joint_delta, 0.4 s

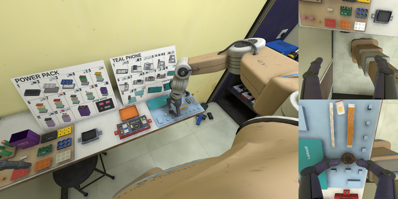R joints 80 50 -108 93 -64 -8 -39, 365 -367 21, 0 1 -100, -99 14 0, 35, tips 0 -26 130, 0 25 130. L joints 132 43 -128 124 -67 19 -105, 329 307 236, 0 0 -100, 0 -100 0, 126, tips 0 75 146, 0 -74 147. Torso joints 552. Base. Head -30 50. Camera 85 -40 617, 55 -33 -77, -51 -86 0

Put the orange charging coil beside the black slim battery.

R485490496486512488497501t500500500i500500500 B500500500
